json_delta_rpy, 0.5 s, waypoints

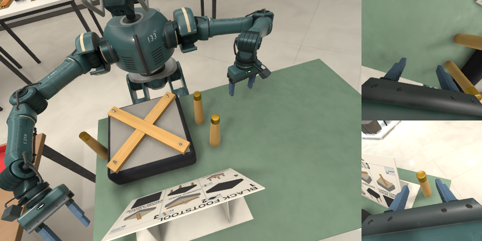R 732 -263 233, 69 43 -58, 53 -85 -1, 65. L 358 358 192, 0 0 -100, 17 -99 0, 75. Base. Camera 834 88 752, -58 0 -81, 21 97 -14

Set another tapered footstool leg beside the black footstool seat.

{"right": {"position": {"x": 11.2, "y": 7.2, "z": -15.0}, "rotation": {"roll": -0.1, "pitch": -0.2, "yaw": -0.2}}, "left": {"position": {"x": -0.2, "y": 0.2, "z": -0.1}}, "base": {"forward": -0.3, "left": 0.0, "turn_left": 0.0}}
